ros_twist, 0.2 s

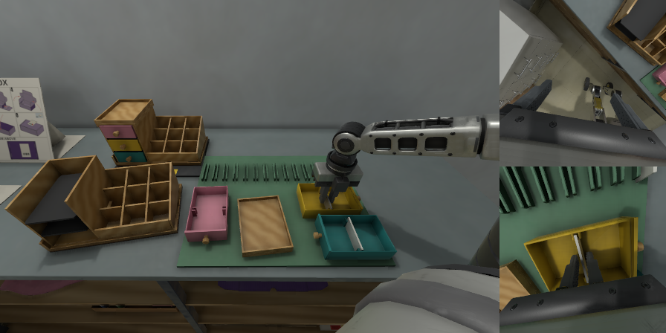R 340 -430 879, 1 -1 -100, -48 -87 0, 16. L 401 340 1158, 0 0 -100, 0 -100 0, 110. Base. Head -30 41. Camera 113 -42 1342, 65 -37 -66, -49 -87 0

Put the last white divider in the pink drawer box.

right_twist: {linear: {x: 0.000, y: 0.000, z: 0.027}, angular: {x: 0.00, y: 0.00, z: 0.00}}
right_gripper: {position: 0.016}
left_twist: {linear: {x: 0.000, y: 0.000, z: 0.000}, angular: {x: 0.00, y: 0.00, z: 0.00}}
left_gripper: {position: 0.110}
cmd_vel: {linear: {x: 0.000, y: 0.000}, angular: {z: 0.00}}
head: {pan: 0.00, tilt: 0.00}
